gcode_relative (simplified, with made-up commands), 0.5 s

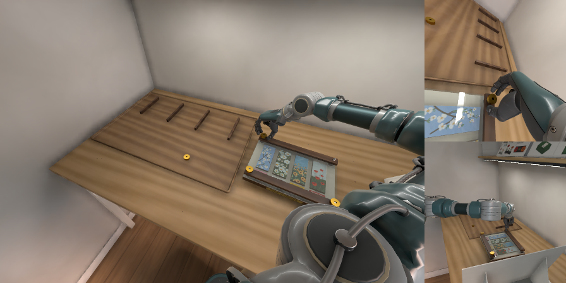R 383 -541 67, 0 1 -100, 100 2 0, 31, tips 15 24 124, 24 69 125, 6 70 125, -10 40 66, -21 39 59. Base. Head -38 46. Camera 114 -55 557, 55 -42 -72, -61 -79 0

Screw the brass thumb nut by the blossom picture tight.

G91 G1 X0.6 Y1.4 Z0.1 A0.1 B0.3 C47.1 S30.8
